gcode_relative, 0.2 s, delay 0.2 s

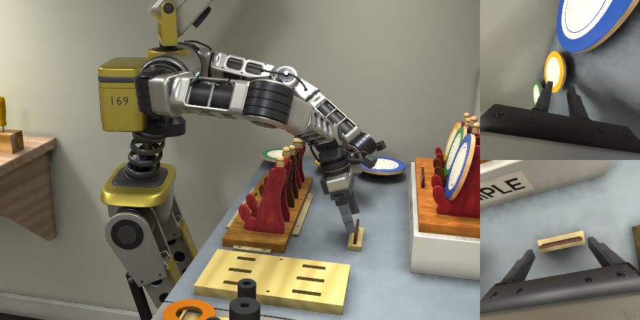R 502 -182 60, 33 -6 -94, -20 -98 0, 104. L 518 234 61, -17 85 -50, 9 -50 -86, 29. Base. Camera 296 -1525 640, -5 95 -31, 100 5 0

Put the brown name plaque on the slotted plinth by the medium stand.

T2 G91 G1 X0.6 Y0.6 Z-0.3 A0.1 B0.0 C0.2 S29.0
